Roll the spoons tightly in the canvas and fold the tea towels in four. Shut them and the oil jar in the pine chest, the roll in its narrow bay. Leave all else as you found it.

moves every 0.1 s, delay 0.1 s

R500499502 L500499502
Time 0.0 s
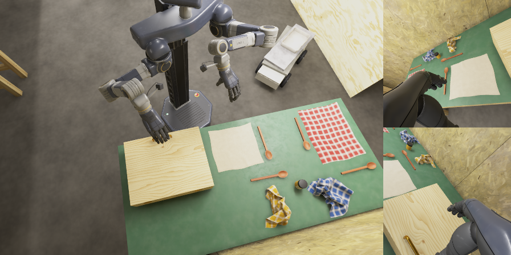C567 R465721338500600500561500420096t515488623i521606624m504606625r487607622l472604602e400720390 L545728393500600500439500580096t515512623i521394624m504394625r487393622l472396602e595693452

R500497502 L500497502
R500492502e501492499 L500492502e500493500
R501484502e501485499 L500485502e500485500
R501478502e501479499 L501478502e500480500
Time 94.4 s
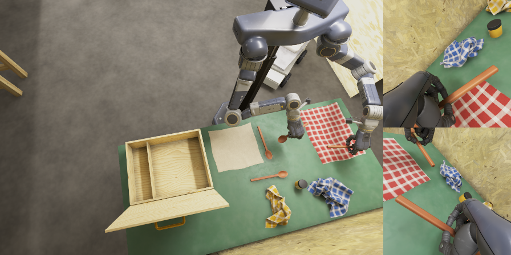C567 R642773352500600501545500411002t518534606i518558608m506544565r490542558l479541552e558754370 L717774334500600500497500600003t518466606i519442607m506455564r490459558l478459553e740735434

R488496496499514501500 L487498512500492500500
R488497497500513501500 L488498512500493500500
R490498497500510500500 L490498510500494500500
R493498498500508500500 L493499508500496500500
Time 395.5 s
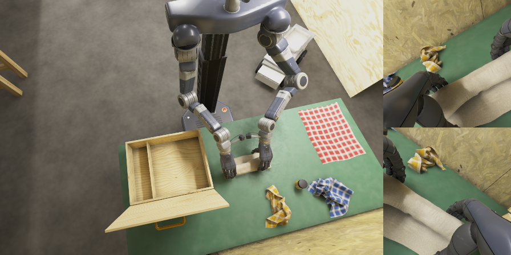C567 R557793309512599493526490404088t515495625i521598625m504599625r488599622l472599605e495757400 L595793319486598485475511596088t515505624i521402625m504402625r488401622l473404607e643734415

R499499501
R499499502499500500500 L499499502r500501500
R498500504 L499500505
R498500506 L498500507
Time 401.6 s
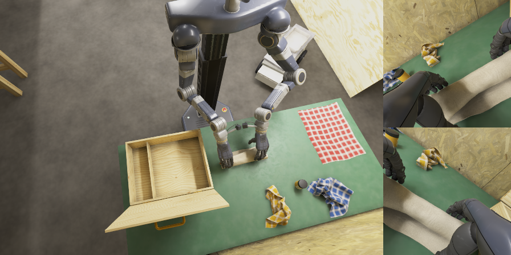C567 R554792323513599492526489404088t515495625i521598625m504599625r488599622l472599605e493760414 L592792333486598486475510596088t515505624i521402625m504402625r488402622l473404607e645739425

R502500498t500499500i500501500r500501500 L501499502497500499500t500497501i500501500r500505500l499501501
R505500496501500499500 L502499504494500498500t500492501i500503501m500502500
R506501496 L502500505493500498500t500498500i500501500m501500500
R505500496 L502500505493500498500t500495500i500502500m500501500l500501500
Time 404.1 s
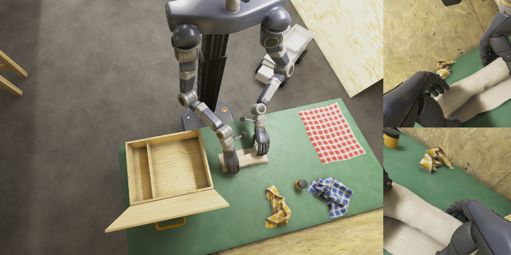C567 R563797317517599497525493404090t515494625i521599625m504599625r488600622l472599605e495757402 L596792335494587451479547586064t515492625i521414626m504414625r488413622l472411609e638748447

R500502501
R500503501
hold
Rt501502500
hold
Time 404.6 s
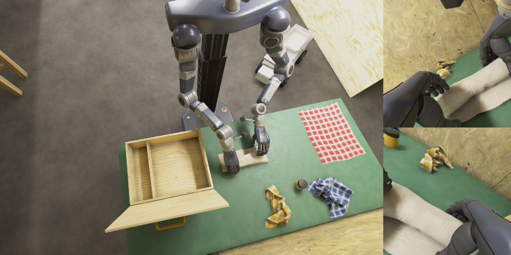C567 R563797316517599498525493404090t514493624i521599625m504599625r488600622l472599605e496757401 L596792335494587451479547586064t515492625i521414626m504414625r488413622l472411609e638748447

hold
R500503502
hold
Rt501503501
Rt502503501
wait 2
Rt502503501 L500500500
L500500499
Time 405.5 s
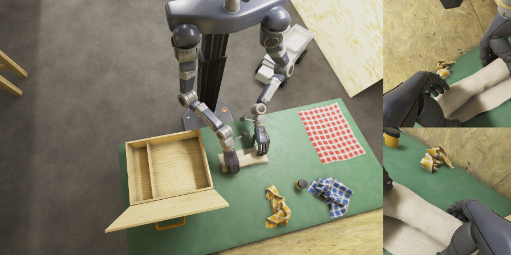C567 R563797317517599498526494404090t514494624i521599625m504599625r488600622l472599605e496757401 L596792335494587451479547586064t515492625i521414626m504414625r488413622l472411609e638748447

L500499497
Rt503504501 L501499496
L501499495
L501500495
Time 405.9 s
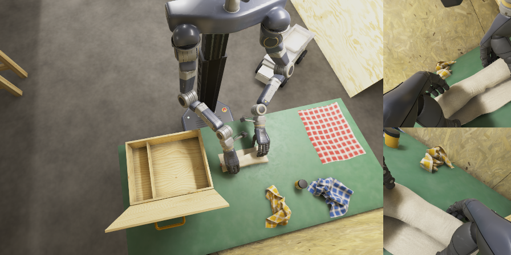C567 R563797317517599498526494404090t514494624i521599625m504599625r488600622l472599605e496757401 L596792333494587451479547586064t515492625i521414626m504414625r488413622l472411609e637749446

Rt503504500 L501500495
L501500495
L501499495
L501499495
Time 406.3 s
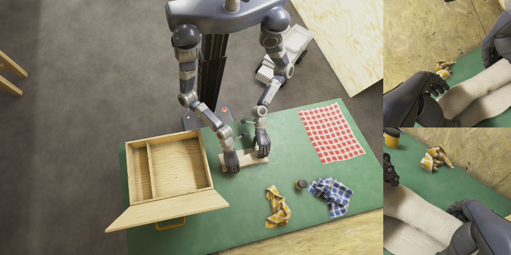C567 R563798317516599498526494404089t515495624i521599625m504599625r488600622l472599605e496757401 L597792331494587451479547586064t515492625i521414626m504414625r488413622l472411609e637749444

L501500495
Rt502504501 L502500495
L501499496
L501499496
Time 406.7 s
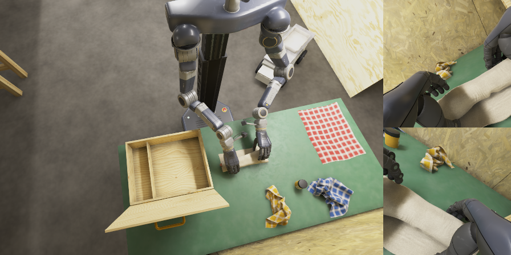C567 R563798317517599498526494404089t516495624i521599625m504599625r488600622l472599605e496757401 L597792328494587451479547586064t515492625i521414626m504414625r488413622l472411609e637749442

Rt501504502 L501500495
L501500495
L501499495
L501499495
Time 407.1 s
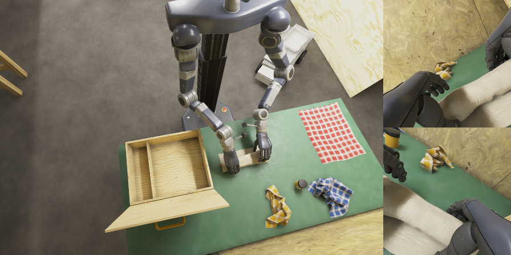C567 R563797317517599498526494404089t515495625i521599625m504599625r488600622l472599605e496757401 L598792326494587451479547586064t515492625i521414626m504414625r488413622l472411609e637749440

L501499495
Rt501503500 L501500496
L501500497
hold
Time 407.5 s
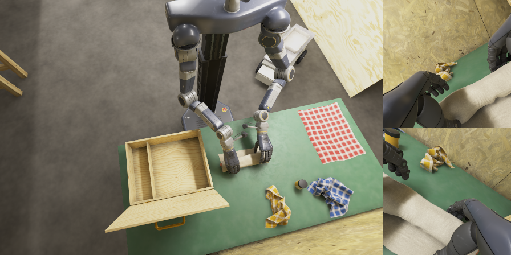C567 R563797317517599498526494404089t515495625i521599625m504599625r488600622l472599605e496757401 L598792324494587451479547586064t515492625i521414626m504414625r488413622l472411609e637748438

hold
Rt501503501
hold
R500499501500500500500
R498497502
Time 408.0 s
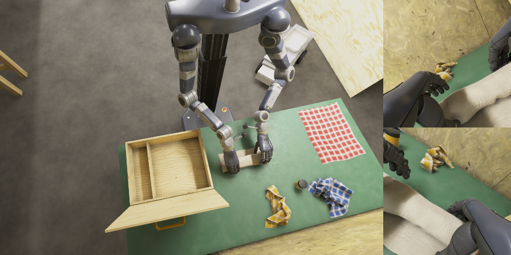C567 R563797317516599498526494403089t515495625i521599625m504599625r488600622l472599605e496757401 L599792324494587451479547586064t515493625i521414626m504414625r488413622l472411609e637748438

R495494503498500500500
R491487506496500500500t500499500
R488481510494500500500t499498499 L499499501
R487480514491500500500t499497499
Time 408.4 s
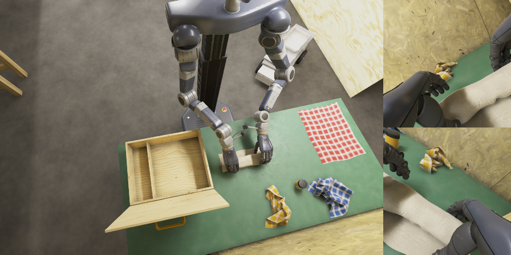C567 R562795318516599496526492404087t516497625i521599625m504599625r488600622l472599605e495758404 L599792323494587451479547586064t515493625i521414626m504414625r488413622l472411609e637748438

R487483516490499500500
R487487520490499500500
R488491523491500501500
R489495526491500501500
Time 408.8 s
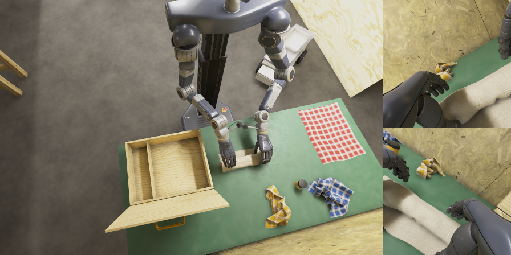C567 R555787325516597481527477406089t515495624i521599625m504599625r488600622l472599605e492760422 L599792323494587451479547586064t515493625i521414626m504414625r488413622l472411609e637748438

R489498528491500500500
R489500531491500500500
R490500532491500500500
R492501527493500500500
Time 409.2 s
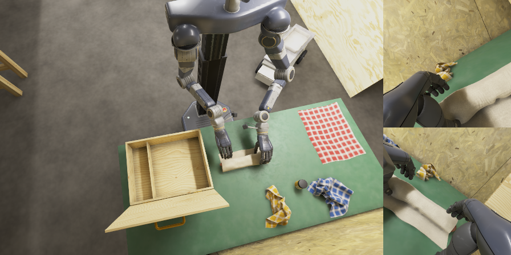C567 R551786335516594469527466410089t515494624i521599625m504599625r488600622l472599605e492759438 L599792323494587451479547586064t515493625i521414626m504414625r488413622l472411609e637748438

R494501520495500501500
R496501511497501501500
R498501505
hold
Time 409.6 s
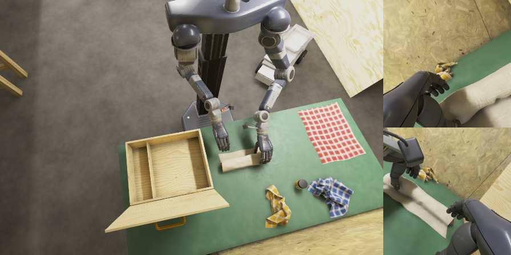C567 R549786344515591461526459413089t515494624i521599625m504599625r488600622l472599605e491754452 L599792324494587451479547586064t515492625i521414626m504414625r488413622l472411609e637748438

hold
hold
Rt509505502i500504499m500502500
Rt537526499i502518493m500511499r500505499l499501499
Rt556555485i504530484m500527496r498516496l496507496
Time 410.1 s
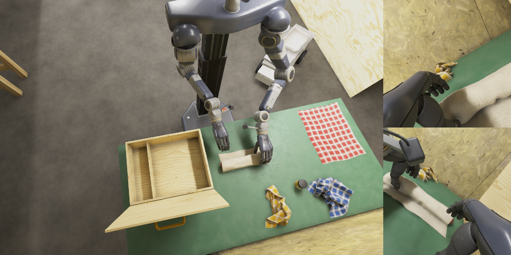C567 R548786344515591462526459413089t520496625i521602625m504600626r488600622l472599605e491754452 L599792323494587451479547586064t515493625i521414626m504414625r488413622l472411609e637748438

Rt548578465i505536476m500539488r497532487l492515490
Rt511582453m501541479r496536480l490522482
Rt485559463i502512489m501523485r497522486l491518484
Ri501506494m501510491r498510492l495510490
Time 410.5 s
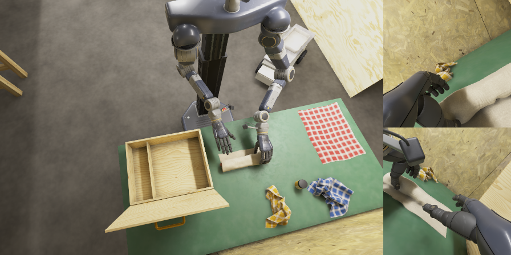C567 R549786344515591462526459413052t578572594i526638603m504640614r485631610l466611598e491754452 L599792323494587451479547586064t515493625i521414626m504414625r488413622l472411609e637748438

Rt488511494m500505494r499507493
Rt494504498l499503497
R501502502t496502500l500500499
R503505504t498501499r500501499l500500499
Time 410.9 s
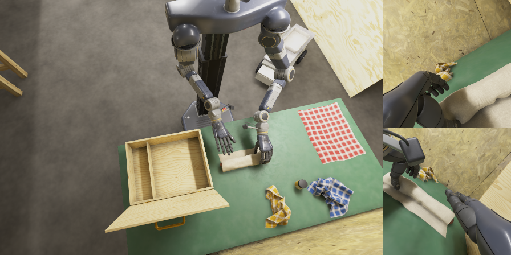C567 R549786344515591462526459413030t558603575i527644597m505652603r483644598l461620589e491754452 L599792323494587451479547586064t515493625i521414626m504414625r488413622l472411609e637748438

R505510507501500501500l499502497
R507514510502501501500t501500499l499503497
R508516511502501501500t501500500
R509517510501501502500
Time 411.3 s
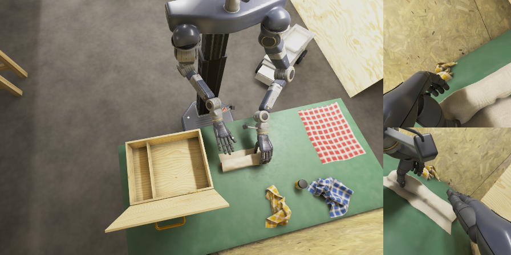C567 R551791347513592463526461412029t556604574i527644597m504653602r483645597l460623585e493754454 L599792323494587451479547586064t515493625i521414626m504414625r488413622l472411609e637748438

R510516510501501502500t499500500
R511514509502501501500
R513513508502501501500
R514512507502501502500
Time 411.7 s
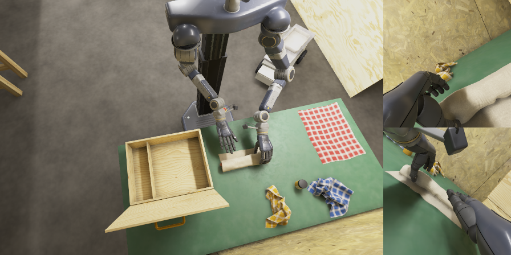C567 R556798351511593465526464410029t555604574i527644597m504653602r483645597l460623585e495754453 L599792323494587451479547586064t515493625i521414626m504414625r488413622l472411609e637748438

R516511505502500502500
R518510504502500502500e502506484
R519509504
R518509503501501501500
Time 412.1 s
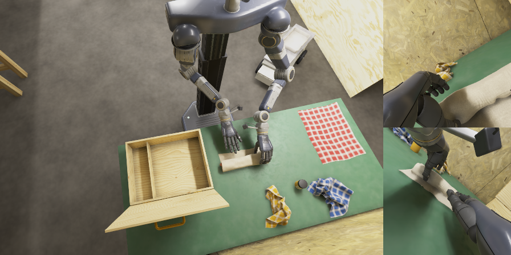C567 R562803353508594468526467409030t555604574i527644597m504653602r483645597l460623585e496756449 L599792323494587451479547586064t515493625i521414626m504414625r488413622l472411609e637748438

R518510502501500501500
R517511500501500501500
R514510500
R510508499e483503444
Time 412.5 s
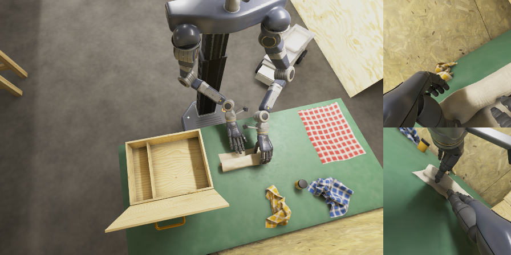C567 R571807354506595469526468409030t555604574i527644597m504653602r483645597l460623585e494759435 L599792324494587451479547586064t515492625i521414626m504414625r488413622l472411609e637748438

R505504500e488500457
R502500501e496500481
Re499500496
hold
